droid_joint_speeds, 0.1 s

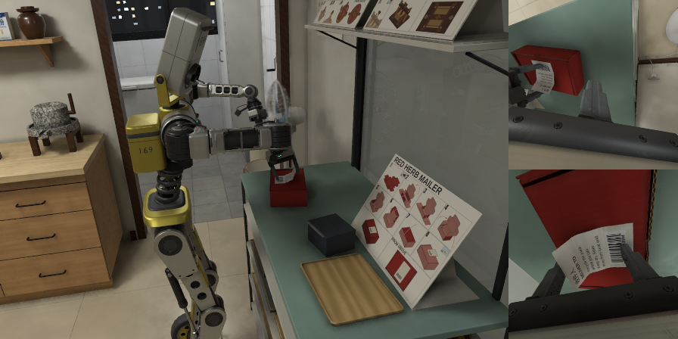R joints 88 2 -104 86 70 -70 15, 460 78 95, 31 7 -95, -92 27 -28, 80. L joints 107 80 -108 106 110 -70 -6, 417 325 191, 14 -38 -91, 50 82 -27, 0. Torso joints 466. Base. Camera 51 -1357 754, 17 90 -39, 98 -21 -6

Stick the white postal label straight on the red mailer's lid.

[0.00, 0.02, 0.00, -0.06, 0.01, 0.02, -0.10, 0.18, 0.00, 0.00, 0.00, 0.00, 0.00, 0.00, 0.00, 1.00, 0.000, 0.000, 0.000, 0.00]
